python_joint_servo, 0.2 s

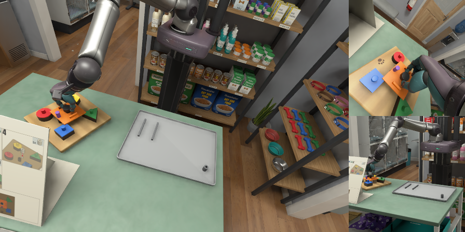R joints 33 77 46 64 88 -73 -61, 662 -215 78, 0 0 -100, 5 -100 0, 14, tips 13 27 124, 16 67 125, 6 44 72, -10 41 64, -21 40 57. Torso joints 830. Base. Camera 997 253 633, -69 -11 -72, -36 91 21
arm.servo_j([0.572, 1.344, 0.804, 1.110, 1.530, -1.271, -1.071])
arm.gripper.move(0.014)
arm.move_thumb(0.013, 0.027, 0.124)
arm.move_index(0.016, 0.067, 0.125)
arm.move_middle(0.006, 0.044, 0.072)
arm.move_ring(-0.010, 0.041, 0.064)
arm.move_little(-0.021, 0.040, 0.057)
torso.move(0.830)
base.move(0.000, 0.000, 0.000)

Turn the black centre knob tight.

arm.servo_j([0.571, 1.344, 0.805, 1.109, 1.532, -1.272, -1.071])
arm.gripper.move(0.018)
arm.move_thumb(0.017, 0.023, 0.124)
arm.move_index(0.014, 0.072, 0.125)
